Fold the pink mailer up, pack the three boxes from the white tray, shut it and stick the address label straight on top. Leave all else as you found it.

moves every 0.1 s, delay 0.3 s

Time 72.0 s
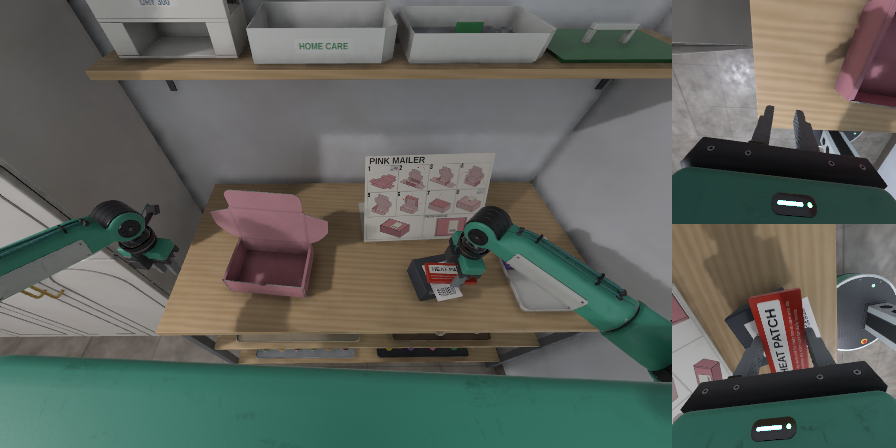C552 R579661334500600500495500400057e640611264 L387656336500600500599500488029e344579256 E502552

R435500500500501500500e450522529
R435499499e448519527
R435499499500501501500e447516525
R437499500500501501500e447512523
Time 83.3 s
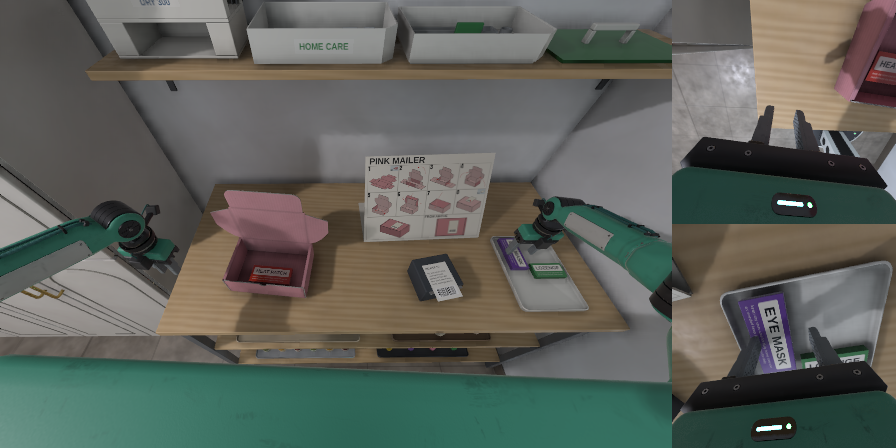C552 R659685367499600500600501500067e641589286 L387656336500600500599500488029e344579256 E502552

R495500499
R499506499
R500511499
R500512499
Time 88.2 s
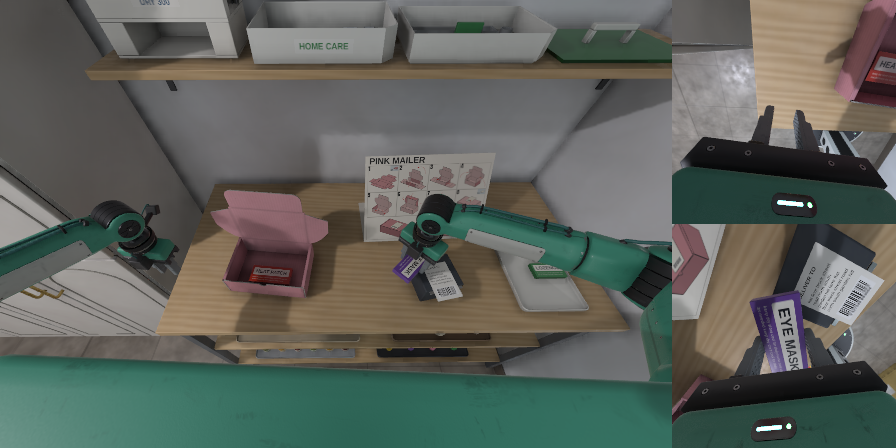C552 R554661343501600500568499426054e632592295 L387656336500600500599500488029e344579256 E502552

R435500491500516500500e445520521
R437500494501515501500e443518518
R439500497501515501500e443515515
R441500499500515500500e442512513
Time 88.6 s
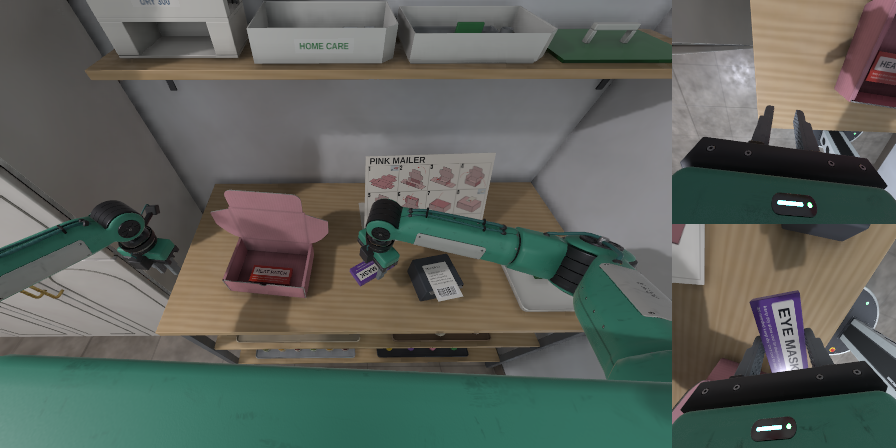C552 R525661339500600499548499412054e612601307 L387656336500600500599500488029e344579256 E502552

R442500501500514500500e442509510
R443501504501514501500e442507506
R444501505501514501500e443505503
R444501505500514501500e441502501
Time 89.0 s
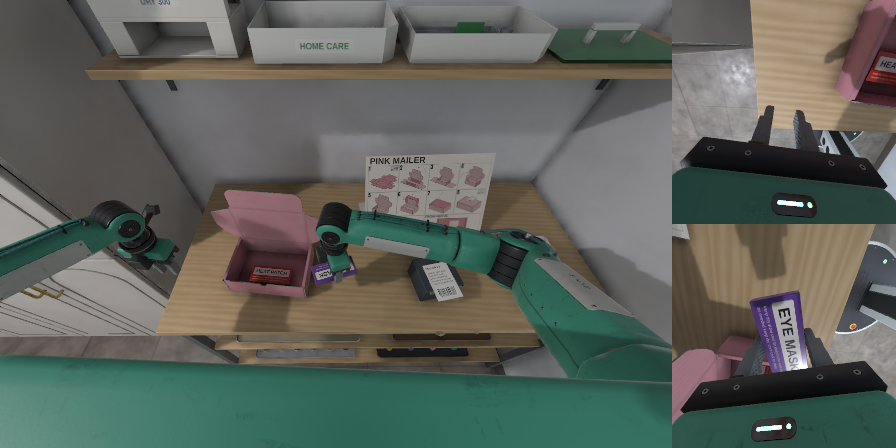C552 R498661338500600499527499404054e588608314 L388656336500600500599500488029e344579256 E502552

R445502505500513500500e441499499
R445502505501513500500e440496496
R448501504501513500500e443494494
R468500502501508501500e464495495
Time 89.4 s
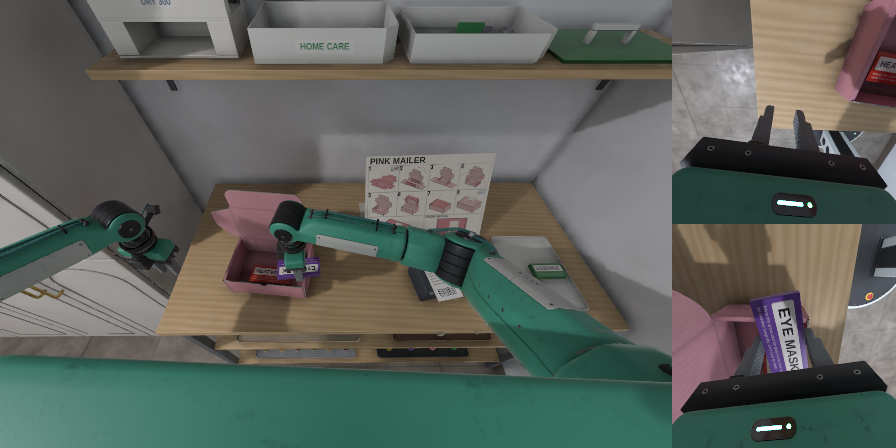C552 R473662340500600499507499400054e563610316 L388656336500600500599500488029e344579256 E502552

hold
hold
R503499500
R500501501
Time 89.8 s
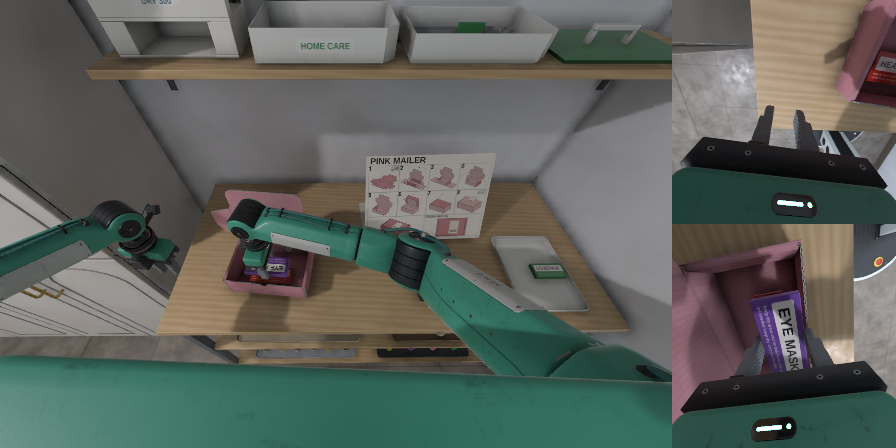C552 R453663342501600499490500401054e542608314 L388657336500600500599500488029e345579256 E502552

R496509509
R493518516
R495527512
R500532504
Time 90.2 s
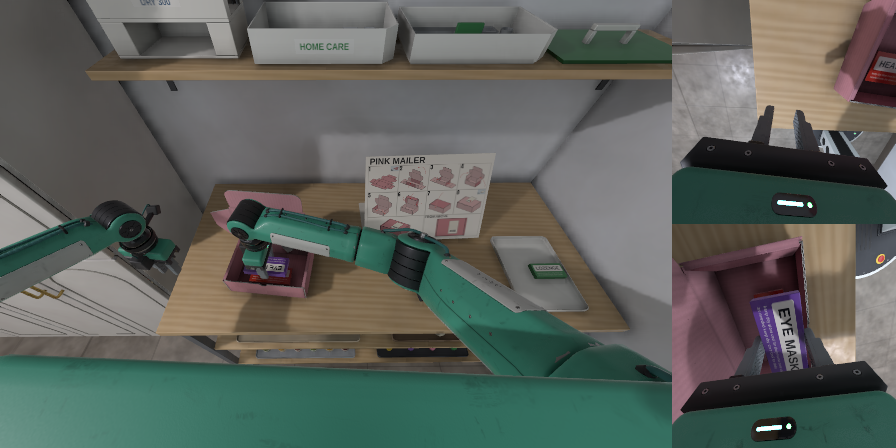C552 R452664342500600500490500401054e541608313 L388656336500600500599500488029e344579256 E502552

R502533499
R502529499e490505493
R501522499e491502496
R500514499500500500513
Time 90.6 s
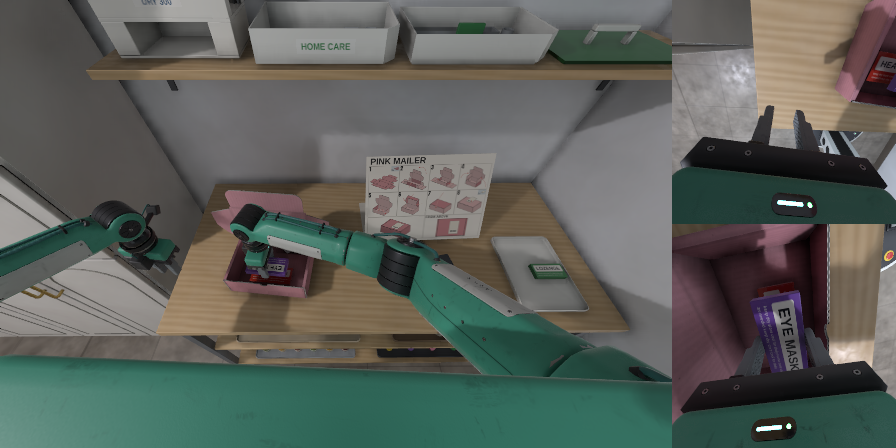C552 R451675347500600500490500401054e537610311 L388657336500600500599500488029e345579256 E502552

R501507499
hold
hold
hold
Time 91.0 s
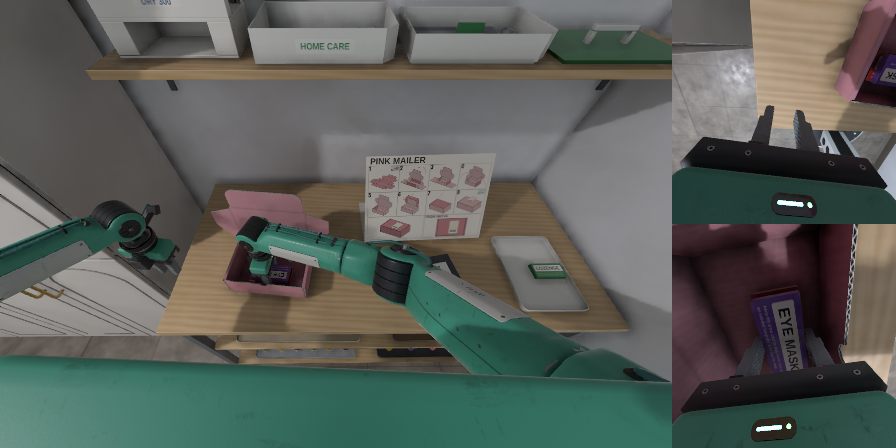C552 R451685347500600500490500401064e534612308 L388656336500600500599500488029e345579256 E502552

hold
hold
hold
hold
